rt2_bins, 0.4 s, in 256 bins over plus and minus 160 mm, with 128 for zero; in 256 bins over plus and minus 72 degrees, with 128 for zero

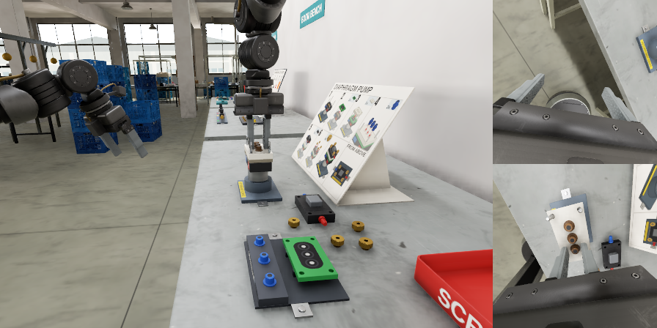R 583 -145 135, 0 0 -100, 64 -77 0, 24. L 426 157 111, 40 -11 -91, -3 -99 11, 110. Base. Camera -7 -512 298, 79 54 -29, 56 -83 -2

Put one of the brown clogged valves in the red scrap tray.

0 128 128 128 128 128 128 255 128 128 128 128 128 128 0 128 128 128
